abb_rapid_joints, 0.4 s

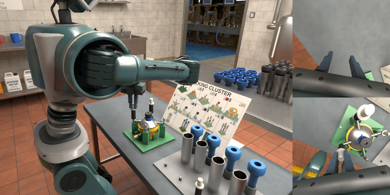R joints 80 6 -98 108 -102 84 64, 302 55 166, 0 1 -100, 65 -76 0, 15. L joints 92 72 -116 116 80 -68 -82, 368 329 134, 0 0 -100, 79 -62 0, 46. Torso joints 435. Base. Camera -132 -722 601, 50 76 -40, 84 -55 1
T_ROB_R: MoveAbsJ [80.1,5.6,-98.1,108.0,-102.3,84.3,63.5], vmax, fine, tool0;
T_ROB_R: g_MoveTo 15.3;
T_ROB_L: MoveAbsJ [91.7,71.6,-115.8,116.1,79.6,-68.2,-81.9], vmax, fine, tool0;
T_ROB_L: g_MoveTo 46.4;
Set_torso [434.7];
Set_base [0.0,0.0,0.0];

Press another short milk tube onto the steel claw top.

T_ROB_R: MoveAbsJ [80.4,6.0,-97.7,108.6,-101.8,84.5,63.5], vmax, fine, tool0;
T_ROB_R: g_MoveTo 0.3;
T_ROB_L: MoveAbsJ [91.9,71.8,-115.6,116.3,79.8,-68.5,-82.0], vmax, fine, tool0;
Set_torso [433.3];
Set_base [0.0,0.1,0.0];
